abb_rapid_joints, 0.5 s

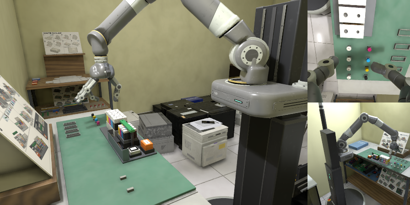R joints 31 39 -6 87 -12 62 -63, 565 -358 140, 1 -1 -100, 99 14 1, 66, tips 0 -55 176, 30 125 157, 0 34 162, -30 124 158. Torso joints 777. Camera 650 628 394, -31 -91 -28, -94 33 -3
MoveAbsJ [31.2,39.1,-5.8,87.4,-12.4,61.7,-62.9], vmax, fine, tool0;
g_MoveTo 66.3;
Set_thumb [0.0,-55.1,176.1];
Set_index [30.3,124.5,157.1];
Set_middle [0.0,34.4,162.4];
Set_ring [-30.3,123.7,157.9];
Set_torso [776.8];

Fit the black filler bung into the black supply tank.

MoveAbsJ [33.2,44.6,-5.9,78.5,-13.6,66.8,-66.0], vmax, fine, tool0;
g_MoveTo 32.8;
Set_thumb [0.0,-31.9,158.4];
Set_index [30.3,124.0,157.5];
Set_middle [0.0,22.3,160.2];
Set_ring [-30.3,125.2,157.2];
